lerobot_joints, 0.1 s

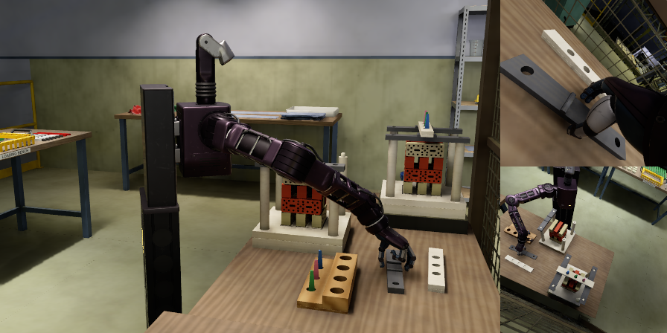R joints 78 70 -109 91 41 -43 79, 503 -418 22, 0 0 -100, 89 -46 0, 53, tips 13 7 105, 19 72 105, 5 72 105, -8 34 55, -18 32 50. Torso joints 642. Base. Camera -205 -1604 586, 24 95 -21, 97 -24 0
{"j1.pos": 78.0, "j2.pos": 70.4, "j3.pos": -109.4, "j4.pos": 91.3, "j5.pos": 41.2, "j6.pos": -43.0, "j7.pos": 79.0, "grip.pos": 65, "thumb_x.pos": 12.9, "thumb_y.pos": 6.6, "thumb_z.pos": 104.7, "index_x.pos": 19.4, "index_y.pos": 71.8, "index_z.pos": 104.9, "middle_x.pos": 5.2, "middle_y.pos": 72.0, "middle_z.pos": 105.4, "ring_x.pos": -7.9, "ring_y.pos": 33.7, "ring_z.pos": 55.4, "little_x.pos": -17.8, "little_y.pos": 32.5, "little_z.pos": 49.8, "t1.pos": 641.6, "forward.pos": 0.0, "left.pos": 0.0, "turn_left.pos": 0.0}

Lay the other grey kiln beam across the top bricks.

{"j1.pos": 76.4, "j2.pos": 69.5, "j3.pos": -109.3, "j4.pos": 90.0, "j5.pos": 39.8, "j6.pos": -41.8, "j7.pos": 80.5, "grip.pos": 65, "thumb_x.pos": 12.8, "thumb_y.pos": 6.9, "thumb_z.pos": 104.7, "index_x.pos": 19.4, "index_y.pos": 71.9, "index_z.pos": 104.9, "middle_x.pos": 5.2, "middle_y.pos": 71.9, "middle_z.pos": 105.4, "ring_x.pos": -7.9, "ring_y.pos": 33.7, "ring_z.pos": 55.5, "little_x.pos": -17.6, "little_y.pos": 32.5, "little_z.pos": 49.2, "t1.pos": 641.7, "forward.pos": -0.1, "left.pos": 0.1, "turn_left.pos": 0.0}
